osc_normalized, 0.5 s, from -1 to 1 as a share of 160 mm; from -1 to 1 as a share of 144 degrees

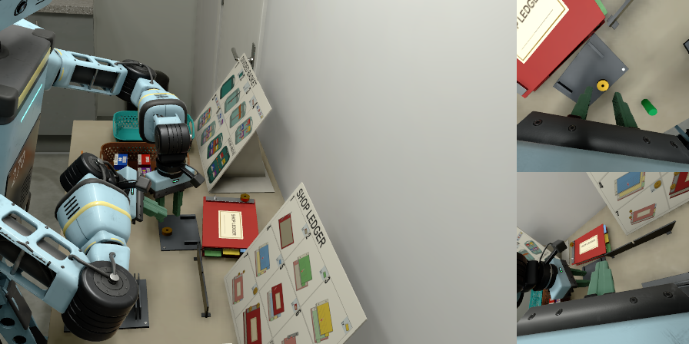R 367 -3 180, 68 38 -62, 8 -88 -46, 0. L 380 158 68, 0 0 -100, -80 -60 1, 38. Base. Camera 417 -1147 965, 11 86 -50, 99 -7 11

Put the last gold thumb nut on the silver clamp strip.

[0.000, 0.000, 0.000, 0.000, 0.000, 0.000, 1.00, 0.002, -0.008, -0.265, 0.000, 0.000, 0.000, 0.31, 0.000, 0.000, 0.000]
